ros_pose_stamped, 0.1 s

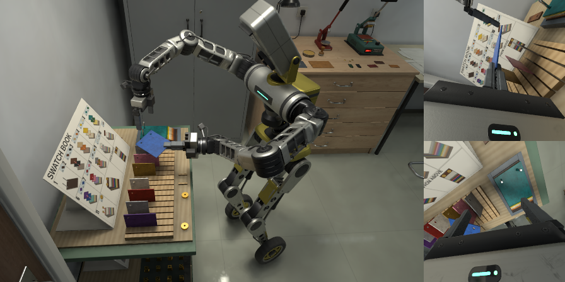R 550 -196 180, 0 0 -100, -67 -75 0, 110. L 522 -27 155, 88 -48 -5, -14 -15 -98, 2. Base. Camera 801 786 915, -39 -65 -65, -88 47 5
right_pose: {position: {x: 0.5504, y: -0.1961, z: 0.1800}, orientation: {x: -0.934, y: 0.356, z: 0.000, w: 0.001}}
right_gripper: {position: 0.1100}
left_pose: {position: {x: 0.5217, y: -0.0269, z: 0.1549}, orientation: {x: -0.430, y: 0.583, z: -0.625, w: 0.290}}
left_gripper: {position: 0.0019}
base: {forward: 0.0000, left: 0.0000, turn_left: 0.000}

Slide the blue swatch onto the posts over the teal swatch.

right_pose: {position: {x: 0.5601, y: -0.1491, z: 0.1820}, orientation: {x: -0.886, y: 0.463, z: 0.000, w: 0.001}}
left_pose: {position: {x: 0.5194, y: -0.0360, z: 0.1525}, orientation: {x: -0.361, y: 0.615, z: -0.621, w: 0.326}}
left_gripper: {position: 0.0000}
